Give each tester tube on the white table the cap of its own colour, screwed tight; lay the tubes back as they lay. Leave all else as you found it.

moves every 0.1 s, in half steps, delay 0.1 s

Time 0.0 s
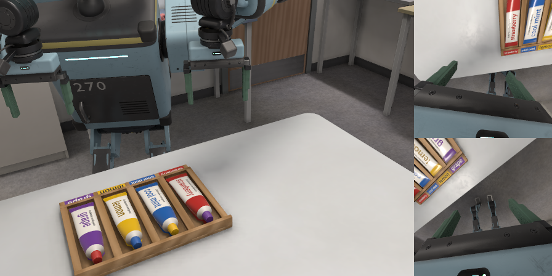C531 R405596443500600500400500495110e331555457 L503596448500600500400500495110e549542510

hold
B502500505
B508501517
B516502534
B524502549
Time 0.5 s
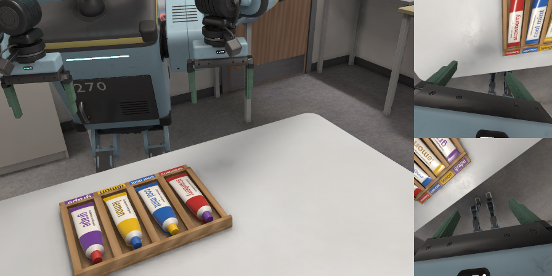C531 R409596441500600500400500492110e333555454 L507596449501600500400501491110e550542511

B530503560
B533504567
B533504569
B532504567
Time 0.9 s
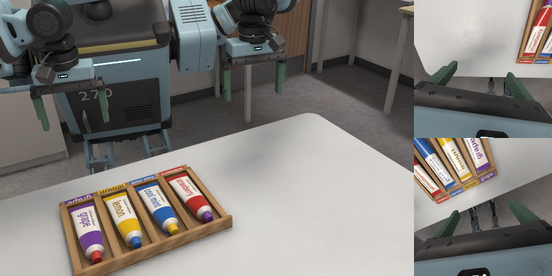C531 R432596428500600500403500474110e353555429 L526596454500600500404500474110e557542522

B528503560
B523503548
B516502533
B508501517
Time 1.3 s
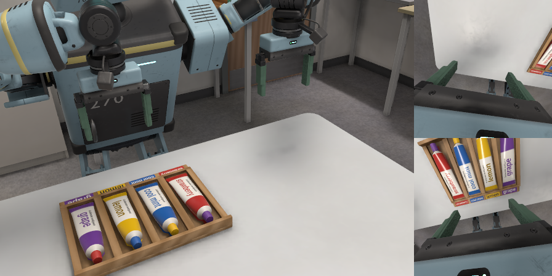C531 R454596420500600500409500459110e378555407 L543596461500600500409500458110e562542535

hold
hold
hold
hold
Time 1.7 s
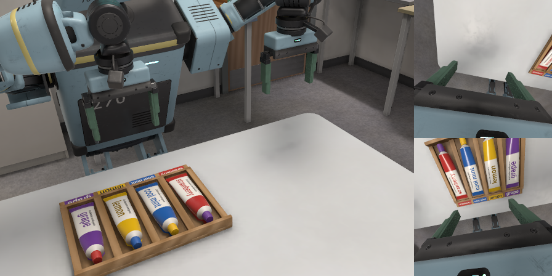C531 R456596420500600500410500457110e383555404 L545596463500600500410500456110e563542538

hold
hold
hold
R513516483500500500490 L491486480495500510487
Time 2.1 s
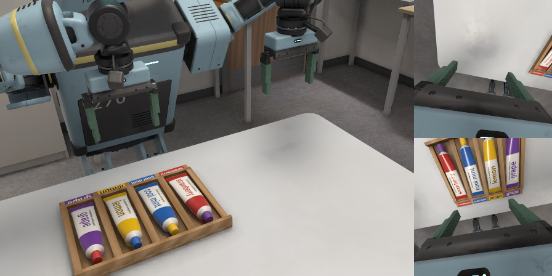C531 R456596420500600500410500457110e382555404 L545596463500600500410500456110e563542538

R527532463500500500474 L482470455490500520469
R540548444 L476462438486500528500
R547558435500500500475 L474456433486500532467
R550562432 L472452431484500533500
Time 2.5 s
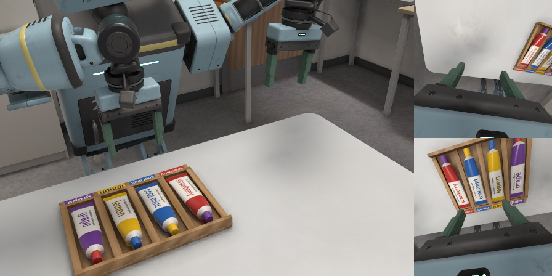C531 R463604411500600500410500457077e386559403 L541590453485599493411483457073e563541534

R550562432500500500483e542532498 L472452433482500534478
R548564432 L472452433482500534500
R543566441497498499500 L474452433484500533483
R527558463 L476456438485502531500e500514458
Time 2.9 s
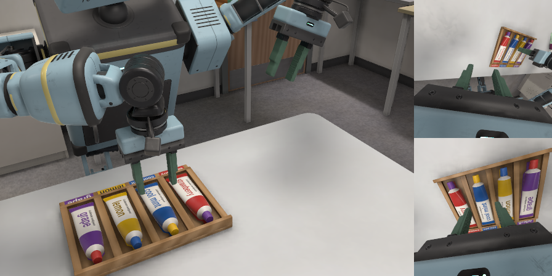C531 R473617397499600501410500457053e396566402 L535579439461590481419457460037e562542526

R511544483 L480464448485508524500e506526462
R501526497 L488478470470536506500e510530475
R500512500 L497492491454566484500e513528489
L501500502445582475500e513524495
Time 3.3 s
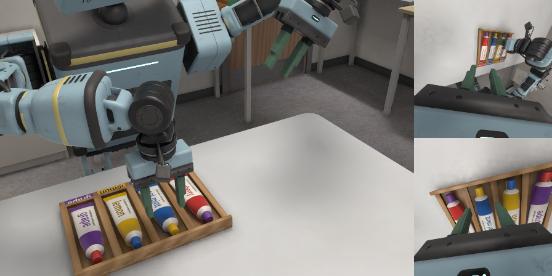C531 R475625394500600500410500457053e399572402 L532573429448582475419444484031e563546518

L501502502444586473500
L500502500444588473500
L500500500449582475500
L500500500467552484500
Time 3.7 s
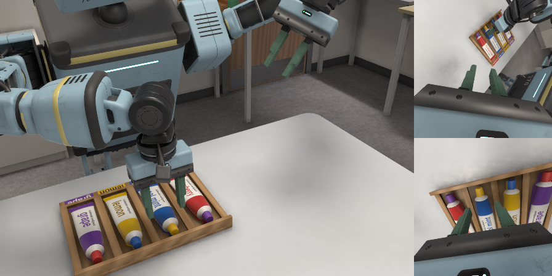C531 R476626394500600500410500457053e399572402 L532573429448582475423469556031e565550517

hold
hold
hold
R500516500500502500497 L500500500477536489500
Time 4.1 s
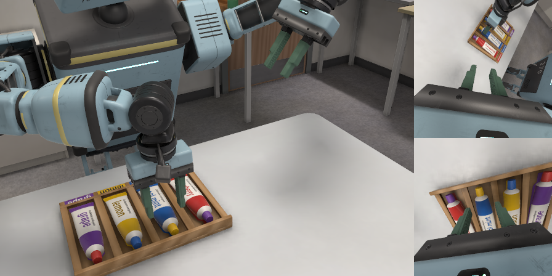C531 R476626394500600500410500457053e399572402 L532573430448582475432478570031e566552516

R502532499500502500493 L500500500455570480500
R502540499 L502502499445584475500
R502532499 L502500499447580476500
R500520500 L501500502467552484500
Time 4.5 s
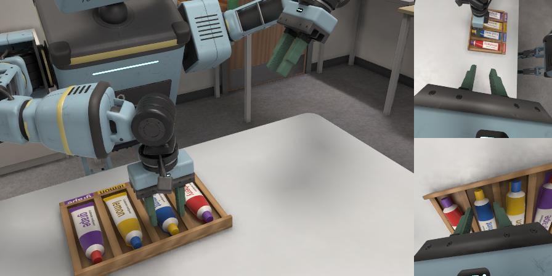C531 R476632393500600500410500457046e399575401 L532573429448582475472512595031e566554516

hold
hold
R500500500500500500484 L500500500500500500500
hold
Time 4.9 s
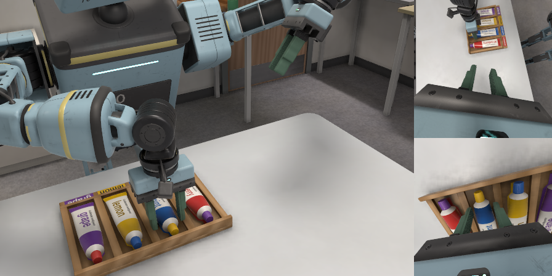C531 R476633394500600500410500457045e399576401 L532573430448582475488522597031e567556515

hold
hold
hold
R500500500500500500493
R500500500500500500504
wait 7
R500480500 L500500500477536489500
R503460501500498500500 L500500500454572478500e505520490
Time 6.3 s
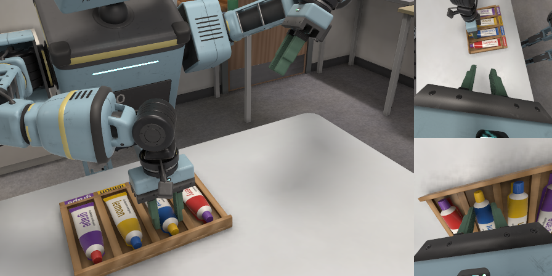C531 R476633394500600500410500457036e399576401 L532573430448582475488522597031e567556515

R515442505492492496500 L500500500445586475500
R529436511482486491500 L500500500445586475500
R539438514475480490500 L501500502444586473500
R539446516473478490500 L500500500444586473500
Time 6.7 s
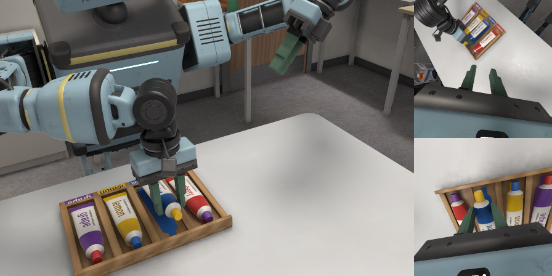C531 R479623394503600493412500452036e400570402 L532573429448582476546551573031e568559513

R540454518473478488500 L500500500444588473500
R542454517473480488500 L500500500447582476500e503520490
R543456519473480488500 L500500500465552485500
R541460522473478488500
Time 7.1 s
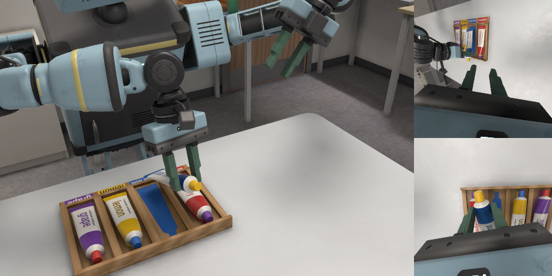C531 R487613398514595474420495440036e403563405 L532573429448582475583555508031e568563511

R540464524473478488500e512470515
R541466526473478488500
R539468527471478489500
R539468527471478489500
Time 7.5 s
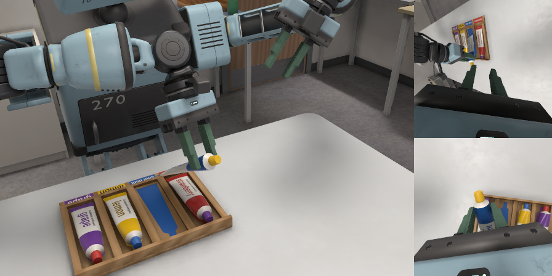C531 R497605403528586458430488429036e407558408 L532573429448582475585553498031e568564511

R538472529473478488500
R536476530473478488500
R535480532473478488500
R535482532473480488500 L498502501
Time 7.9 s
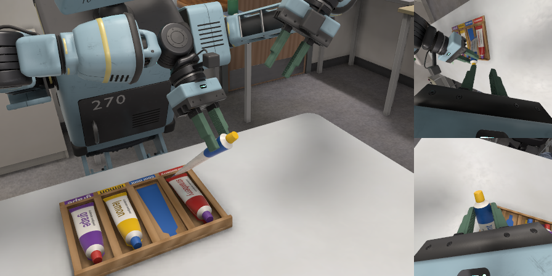C531 R505599409543573446441477422036e410554411 L532573429448582475585553498031e568564511

R532484531473480488500 L492512496
R530486532471478489500 L485524493
R528488532471478489500 L480532490
R528490532473478488500 L477536489
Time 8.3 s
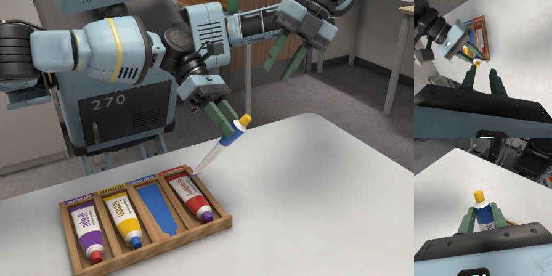C531 R512596415557556441451465420036e413552414 L530576429448582475585553498031e568564511

R525492529475480490500 L480532490
R521494524480484490500 L483526493
R514496516485490495500 L490514495
R505498509493496498500 L495506498
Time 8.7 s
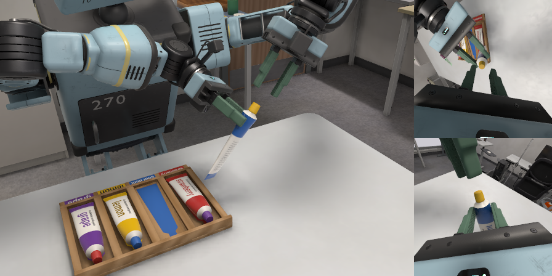C531 R518594421570540441459454421036e416552415 L526582427448582475585553498031e569567510

R501496502
L500502500
hold
R500500500498500501500
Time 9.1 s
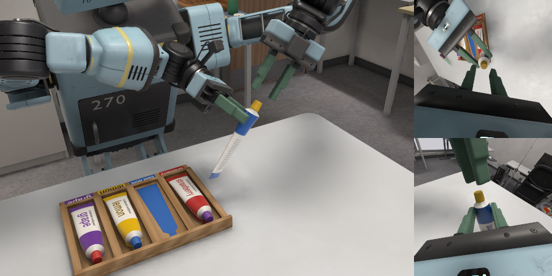C531 R518594423571538441460452422036e417552416 L525583426448582475585553498031e569567510

hold
hold
hold
L494510500
L489520498502500499497
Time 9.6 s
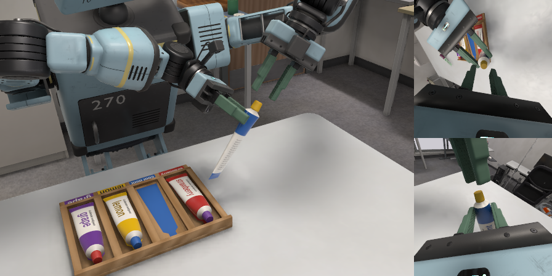C531 R518594423571538441460452422036e417552416 L525583426448582475585553498031e569567510

L486526496
L485522495500502500497
L488520496
L490516497500500500500
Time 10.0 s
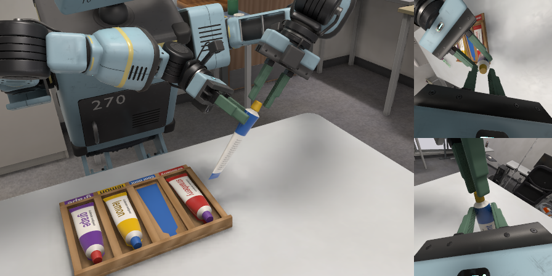C531 R518594422571538441460452422036e417552416 L523588426448582476585553498025e569568509

L495508498
hold
hold
L500500500500500500485
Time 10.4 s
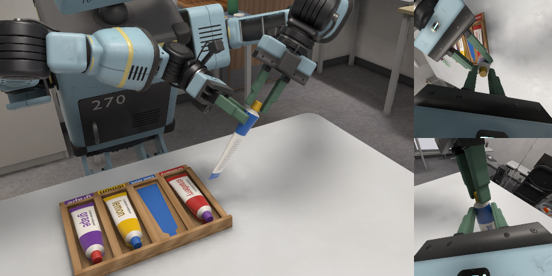C531 R518594423571538441460452422036e417552416 L522590425448582476585553498025e569569509

hold
hold
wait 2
L500500500500500500493
hold
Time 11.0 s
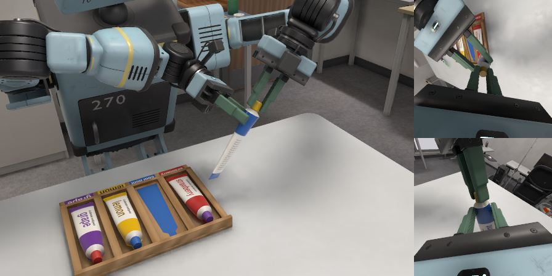C531 R518594422571538441460452422036e417552416 L522590425448582476585553498016e569569509

hold
L500500500525462512500
L500500500548424523500
L498498501558408526500e499484509
L498498501560408526500
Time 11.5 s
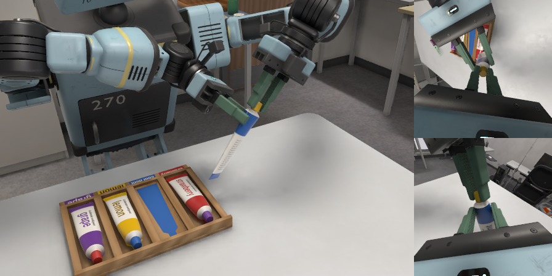C531 R518594422571538441461452422036e417552416 L522590425448582476572557539016e569567510

L498498501560408528500
L500498500559408528500
R500498500 L500500500560408528500e498484505
L500500500560408528500
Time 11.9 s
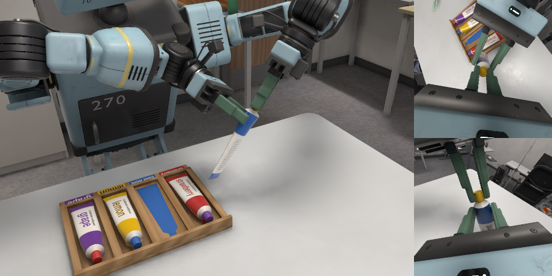C531 R518594422571538441460452422036e417552416 L522590425448582476515536592016e568563511

L499500498560408526500
L498500501560408526500
L498498501560408526500
L498500501560406528500e493478505
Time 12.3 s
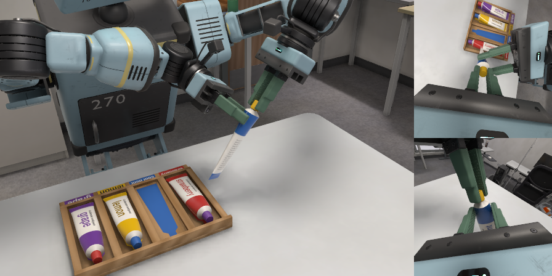C531 R518594422571538441460452422036e417552416 L522590425448582476447492585016e567558512

L500500500560406528500
L500500500560408528500
L498498501560408528500
L497500499560408528500
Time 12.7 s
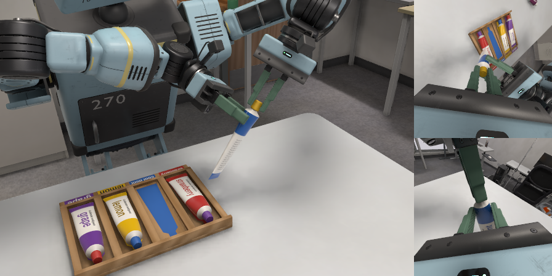C531 R518594422571538441460452422036e417552416 L522590425448582476415452521016e565553514

L498500501560408528500e490478501
L497500499560408528500
L498500501559408528500
L497498499559408528500
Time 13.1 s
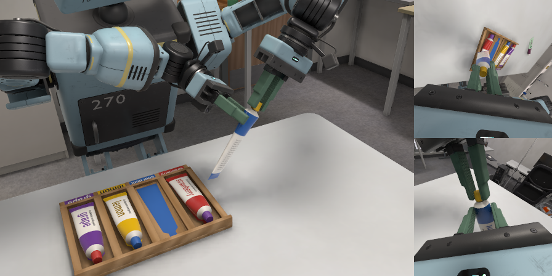C531 R518594422571538440460452422036e417552416 L522590425448582476439445443016e563548514

L497498499560408528500
R501498502499498498500 L497500499560408528500
L497500499556412527500e485478501
L497500499554414526500e492488501
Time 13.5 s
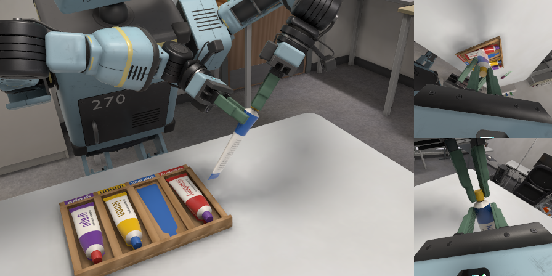C531 R518594422571538441460452422036e417552416 L522590425448582476503474404016e559541515

L498500501554416526500e498498501
L498498501554416526500e504506499
L497498499543432521500e506510500
L497500499526458514510e508510499
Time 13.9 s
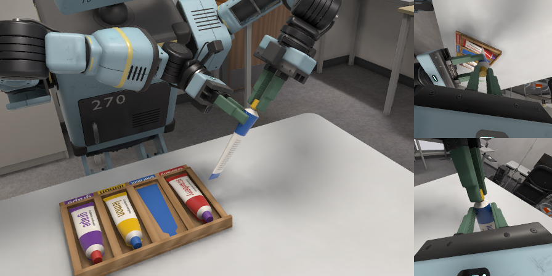C531 R518594422571537441460452422036e417552415 L522590425449582476560515422016e558540515

L497500499498502501508e520532497
L498500501468550486500e534560494
L503502501447580476500
L502500499442590474500
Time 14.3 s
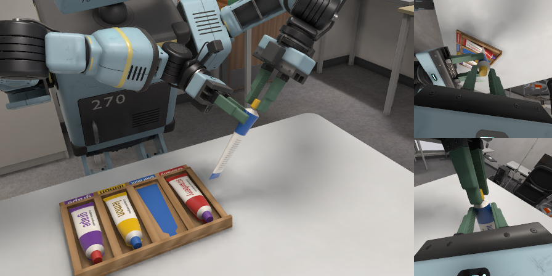C531 R518594423572537441461452422036e417552416 L522590425448582476550506413026e562546514

L500500500442592474500
L500500500442590474500
L501500502442590474500e512530498
L500500500442590474500
